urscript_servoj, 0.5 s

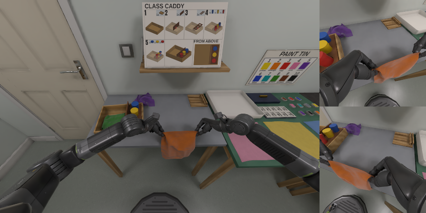R joints 28 60 -38 112 70 -53 46, 430 -205 82, -18 55 -81, 98 6 -18, 0, tips 14 39 125, 24 47 125, 7 49 126, -10 43 56, -22 42 50. L joints 44 31 -59 113 38 -67 79, 427 -12 82, -17 -55 -81, -98 3 19, 0, tips 16 -39 126, 25 -49 125, 7 -49 127, -10 -43 56, -22 -42 51. Torso joints 297. Base. Head 0 42. Camera 93 -1 611, 72 0 -70, 0 -100 0
servoj([0.4916, 1.0473, -0.6590, 1.9584, 1.2182, -0.9238, 0.8084]) # right
rq_move(255) # right
set_thumb([0.014, 0.039, 0.125]) # right
set_index([0.024, 0.047, 0.125]) # right
set_middle([0.007, 0.049, 0.126]) # right
set_ring([-0.010, 0.043, 0.056]) # right
set_little([-0.022, 0.042, 0.050]) # right
servoj([0.7639, 0.5365, -1.0384, 1.9732, 0.6709, -1.1716, 1.3865]) # left
rq_move(255) # left
set_thumb([0.016, -0.039, 0.126]) # left
set_index([0.025, -0.049, 0.125]) # left
set_middle([0.007, -0.049, 0.127]) # left
set_ring([-0.010, -0.043, 0.056]) # left
set_little([-0.022, -0.042, 0.051]) # left
set_torso([0.297])
set_base([0.000, 0.000, 0.0000])
set_head([-0.0010, 0.7323])

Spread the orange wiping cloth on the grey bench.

servoj([0.6008, 0.9189, -0.7089, 1.7674, 1.1972, -0.9926, 0.7128]) # right
set_thumb([0.016, 0.053, 0.121]) # right
set_index([0.022, 0.043, 0.123]) # right
set_middle([0.006, 0.044, 0.123]) # right
set_ring([-0.011, 0.043, 0.056]) # right
set_little([-0.021, 0.042, 0.050]) # right
servoj([0.8191, 0.4617, -1.0502, 1.7714, 0.7138, -1.1313, 1.2813]) # left
set_thumb([0.016, -0.053, 0.121]) # left
set_index([0.022, -0.043, 0.123]) # left
set_middle([0.006, -0.042, 0.123]) # left
set_little([-0.021, -0.041, 0.052]) # left
